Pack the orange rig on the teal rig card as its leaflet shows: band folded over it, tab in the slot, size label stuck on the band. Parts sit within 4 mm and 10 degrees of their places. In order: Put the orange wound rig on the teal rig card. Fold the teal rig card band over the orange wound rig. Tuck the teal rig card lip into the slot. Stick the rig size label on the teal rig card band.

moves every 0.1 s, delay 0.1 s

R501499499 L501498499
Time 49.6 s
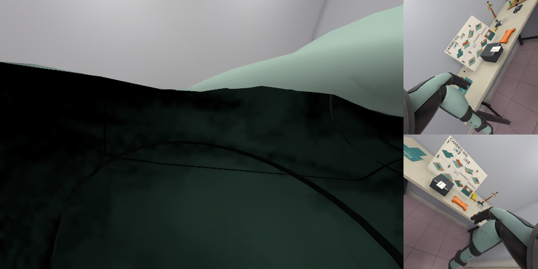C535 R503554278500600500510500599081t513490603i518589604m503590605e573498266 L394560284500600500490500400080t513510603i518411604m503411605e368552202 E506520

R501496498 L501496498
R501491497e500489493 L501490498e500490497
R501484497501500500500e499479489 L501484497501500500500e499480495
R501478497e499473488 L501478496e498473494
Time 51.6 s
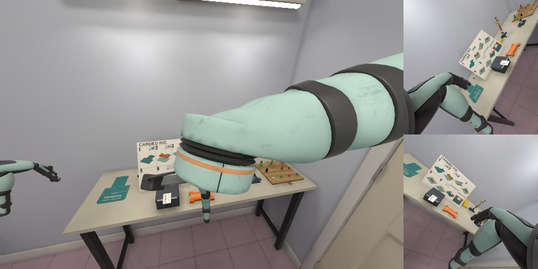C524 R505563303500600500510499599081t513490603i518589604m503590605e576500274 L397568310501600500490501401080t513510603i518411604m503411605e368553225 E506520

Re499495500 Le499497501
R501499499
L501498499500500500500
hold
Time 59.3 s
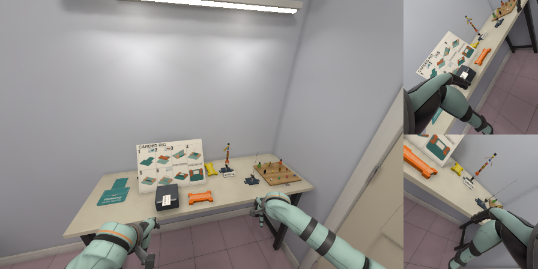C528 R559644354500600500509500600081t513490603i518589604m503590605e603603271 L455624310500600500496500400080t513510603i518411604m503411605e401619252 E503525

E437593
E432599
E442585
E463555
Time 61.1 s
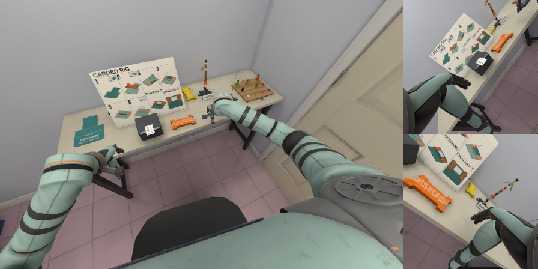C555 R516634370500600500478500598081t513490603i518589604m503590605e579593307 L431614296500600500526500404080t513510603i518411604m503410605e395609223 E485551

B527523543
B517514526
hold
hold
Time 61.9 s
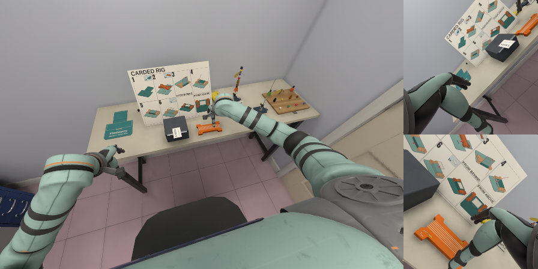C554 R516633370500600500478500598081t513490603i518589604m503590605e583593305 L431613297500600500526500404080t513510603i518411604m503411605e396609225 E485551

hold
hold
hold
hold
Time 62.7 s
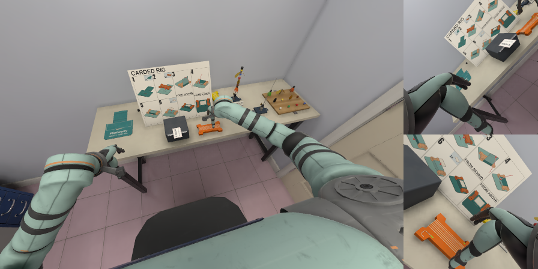C555 R517639370500600500478500598080t513493604i518585605m503586605e582595303 L431613297500600500526500404080t513510603i518411604m503411605e397609225 E485551

R501528499t500506501i500497501m500499500
R501523499t500515502i500492502m500496501
R500516499t500502500i500499500m500499500
R500510499t500509501i500493500m500495500
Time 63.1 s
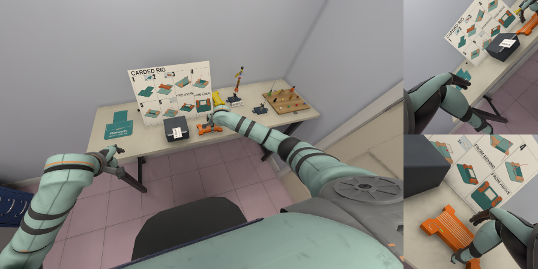C555 R517651370500600500478500598066t513502606i518579607m504582606e580598301 L431613297500600500526500404080t513510603i518411604m503411605e397609225 E485551

Rt500494499i500504499m500499500
Ri500503499
Rm500501500
R500499499
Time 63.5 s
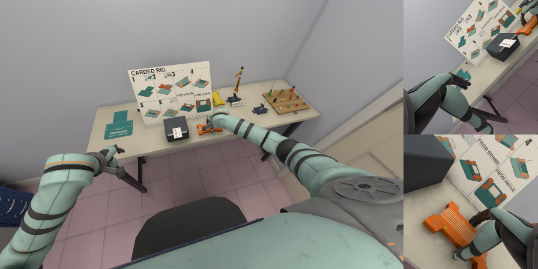C555 R517653370500600500478500598068t513500605i518580606m504580606e579599301 L431613297500600500526500404080t513510603i518411604m503411605e397609225 E485551

Rt500500499i500499500m500498500
Rt500507500i500493500m500492500
Rt500511500i500488500m500488500
Rt500512500i500489500m500488500
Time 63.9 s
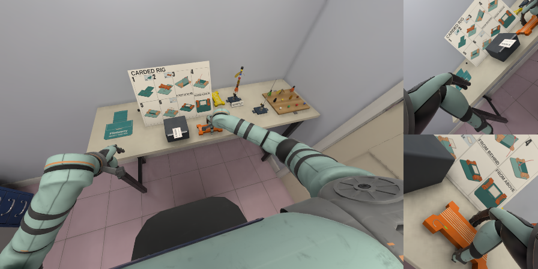C555 R517653370500600500478500598059t513503605i518575606m504575605e579599301 L431613297500600500526500404080t513510603i518411604m503411605e397609225 E485551

Rt500510500i500489500m500488500
Rt500508500i500495500m500495500
Rt500499500i500500499m500500499
Rt500505499i500499499m500500499
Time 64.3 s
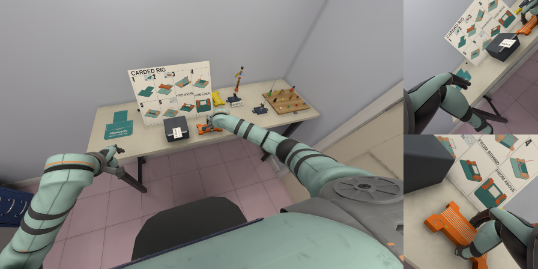C555 R516653370500600500478500598047t513509605i518568605m503568606e579599301 L431613297500600500526500404080t513510603i518411604m503411605e397609225 E485551

Rt500507499i500497499m500499499
Ri500496500m500498500
Rt500508500i500494500m500495500
Ri500493500
Rm500495500
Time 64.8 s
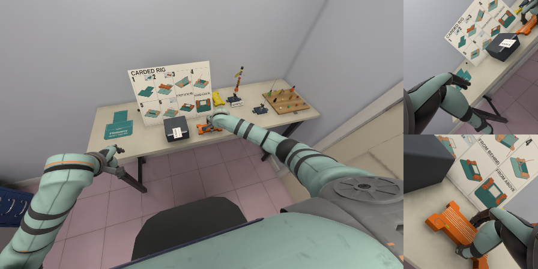C555 R517653370500600500478500598044t513511605i518567605m503567605e579599301 L431613297500600500526500404080t513510603i518411604m503411605e397609225 E485551

Rt501508499
hold
hold
hold
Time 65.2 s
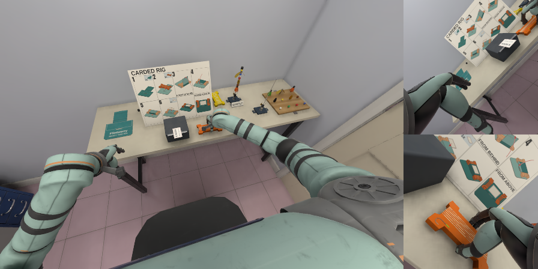C555 R517653370500600500478500598042t513512604i518566605m503566605e579599301 L431613297500600500526500404080t513510603i518411604m503411605e397609225 E485551

hold
R500499499
Rt500509499i500494499m500495499
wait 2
R500494499 L507501500501504502500t500495501i500505501m500506500
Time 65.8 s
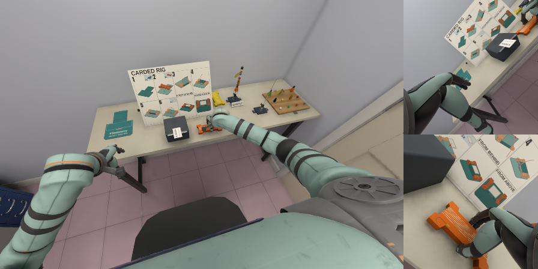C555 R516653370500600500478500598040t513512604i518565605m503565605e579599301 L431613297500600500526500404080t513510603i518411604m503411605e397609225 E485551

R500488499 L515504500503508504500t500489501i500511501m500511500
R500483499 L522506500504511506500i500512501m500512500
R501481498 L526507500505514507500t500487500i500512500m500512500
R501480496 L528508500505515508500t500494500i500502500m500503500
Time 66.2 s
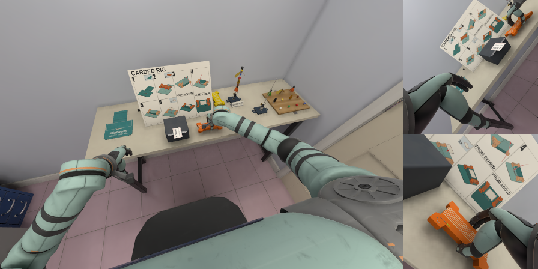C555 R516647370500600500478500598039t513513604i518564605m503564605e581598302 L440616297492599506510507401063t513499605i518424606m503423605e399610226 E485551

R500480493 L529509500505516508500t500491500i500505500m500503500
R500482490e507495501 L529509501505516508500t500497500i500501500m500502500
R500483488500499500500 L528510501505516508500t500496500i500504500m500505500
R500485485 L528510500505516507500i500503500m500505500
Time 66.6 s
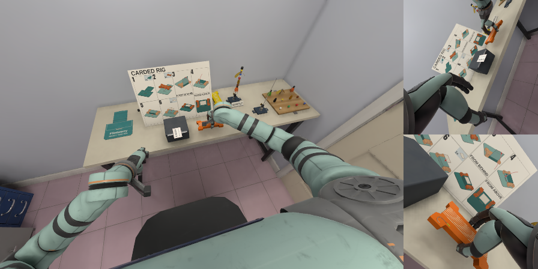C555 R516640366500600500478500597038t513513604i518564605m503564605e584596302 L452621298481597517485514402053t513492605i518427606m504427605e400610229 E485551

R500487483 L528509500505516507500t500489500i500506500m500503500
R499488482 L528509500505515508500t500499500i500501500m500502500
R500489482 L528509500505515508500t500501500i500501500
R500488482500499500500 L528509500505516508500i500499500
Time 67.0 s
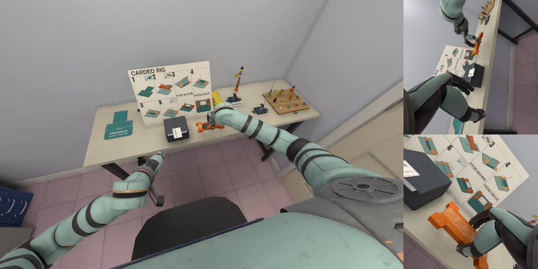C555 R516635359500600500477500597038t513514604i518564605m503564605e587597300 L464626299475592530461518410045t513488605i518431606m504430605e402610234 E485551

R500488482 L528509500505516507500e502495519
R500489482 L527510501505516507500
R500489482 L527510501505516508500
R500488482 L527509500505516508500
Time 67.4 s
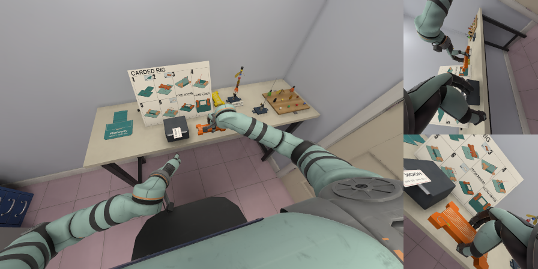C555 R516630351500600501476499597037t513514604i518564605m503564605e589597298 L476630300472586543438518424048t513491605i518430606m504430605e404609242 E485551

R500488482499499500500 L527509500505516508500
R499489482 L527509500504516508500e508494523
R499489482 L527509501504516507500e510493524
R500488483 L527510501505516507500e511493522
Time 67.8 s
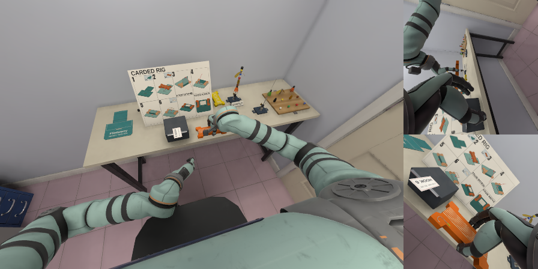C555 R516625344500600500476500597037t513514604i518564605m503564605e591598296 L488635301474579556419514442048t513491605i518430606m504430605e408607251 E485551

R500488483500499500500 L526509500505515508500e512493522
R499490483 L524508500504514507500
R499491485 L521507500503513506500
R499492489 L516505500503510505500
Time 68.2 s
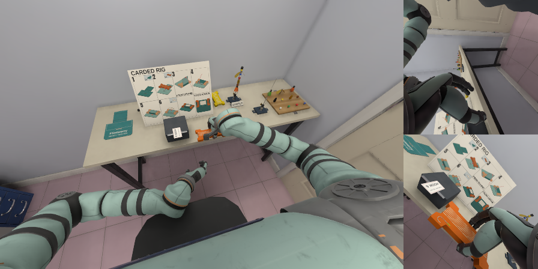C555 R516621337499600500475499597037t513514604i518564605m503564605e592598295 L499639302478571566408507462048t513491605i518430606m504430605e414604260 E485551

R499494491 L512503500502507503500
L506501500501504501500
R500498498
hold
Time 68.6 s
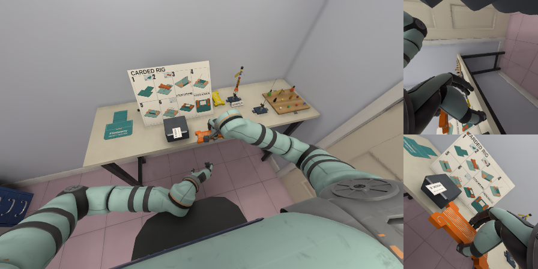C555 R516620335500600500475500597037t513514604i518564605m503564605e592598295 L503640303481569569405506468048t513491605i518430606m504430605e416603262 E485551

hold
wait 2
B501502500
B504506500
B508513500
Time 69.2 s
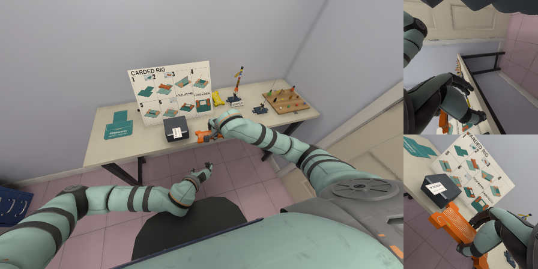C554 R516620335499600500475500597037t513514604i518564605m503564605e590598295 L502640303481569569405505468048t513491605i518430606m504430605e415603263 E485551

L497499499500500500500 B512520501
B516526501
R496498499500500499500 B519532500
B522538500
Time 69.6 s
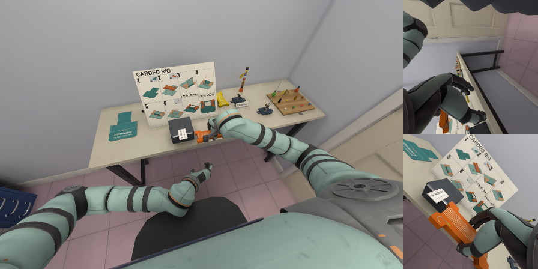C555 R515620335500600500475500597037t513514604i518564605m503564605e590598295 L502640302481569569405505468048t513491605i518430606m504430605e414603262 E485551

B526543501
L499499499 B529548501
B531552501
B533555501
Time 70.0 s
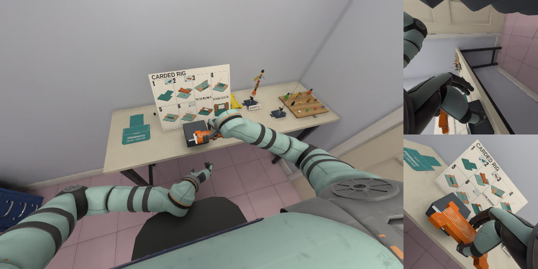C555 R515620335500600500475500597037t513514604i518564605m503564605e587598297 L502640303481569569405505468048t513491605i518430606m504430605e411603263 E485551

B534557501
B535559501
B536560501
B536560501
